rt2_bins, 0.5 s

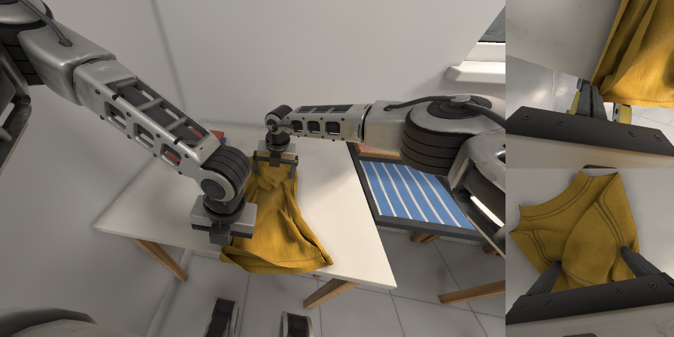R 534 11 17, 8 0 -100, -1 -100 0, 110. L 264 101 61, -5 10 -99, 5 -99 -11, 3. Base. Camera 120 14 438, 70 12 -70, 17 -99 0

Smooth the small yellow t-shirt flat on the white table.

0 129 127 127 127 128 128 0 128 127 128 128 128 126 255 128 128 128
